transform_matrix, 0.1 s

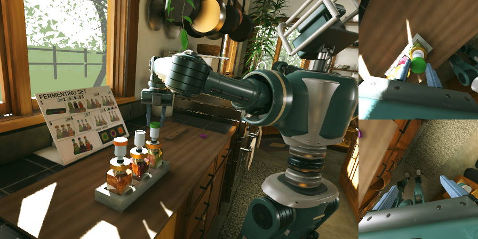R 364 -202 254, 0 0 -100, 0 -100 0, 110. L 279 478 218, 0 -1 -100, -38 -93 1, 39. Base. Camera -475 766 476, 85 -44 -28, -42 -90 11
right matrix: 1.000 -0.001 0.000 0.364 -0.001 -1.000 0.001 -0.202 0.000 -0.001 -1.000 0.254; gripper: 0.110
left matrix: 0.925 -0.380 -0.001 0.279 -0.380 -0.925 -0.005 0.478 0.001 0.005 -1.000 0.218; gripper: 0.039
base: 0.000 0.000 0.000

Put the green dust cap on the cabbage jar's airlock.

left matrix: 0.925 -0.380 0.000 0.279 -0.380 -0.925 -0.005 0.478 0.002 0.005 -1.000 0.212; gripper: 0.029
